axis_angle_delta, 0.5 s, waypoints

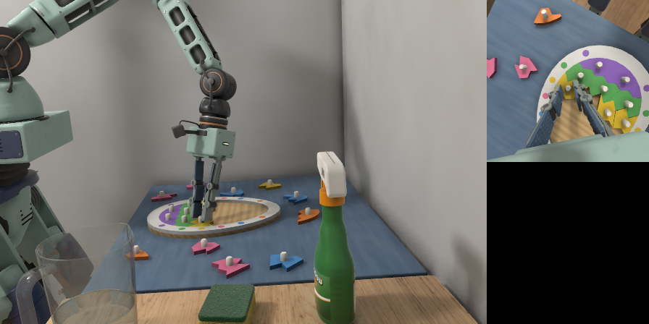R 437 -50 45, -19 -20 -96, -71 70 0, 25. Base. Camera 542 -1088 373, -1 98 -21, 100 -1 -6

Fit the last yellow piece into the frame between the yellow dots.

position: 0.8 1.3 2.4; rotation: 0.09 -0.06 0.99 6.6
base: 0.0 0.0 0.0
